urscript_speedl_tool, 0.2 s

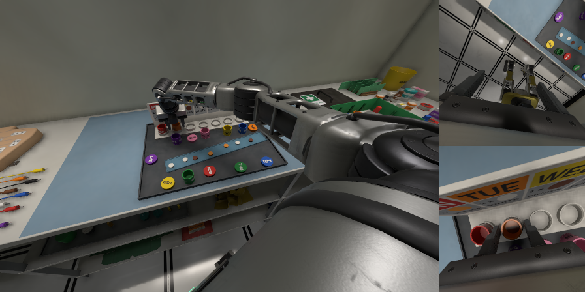R -196 412 531, -9 94 33, 96 0 26, 50. L -282 87 40, 0 100 0, 80 0 60, 110. Base. Head -37 46. Camera 460, 0 72 70, 100 0 0

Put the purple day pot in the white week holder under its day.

speedl(in_tool([-0.004, -0.003, -0.048, 0.00, 0.00, 0.00]), a=5) # right
rq_move(138) # right
speedl(in_tool([0.000, 0.000, 0.000, 0.00, 0.00, 0.00]), a=5) # left
rq_move(0) # left
set_base([0.000, 0.000, 0.00])
set_head([0.00, 0.00])
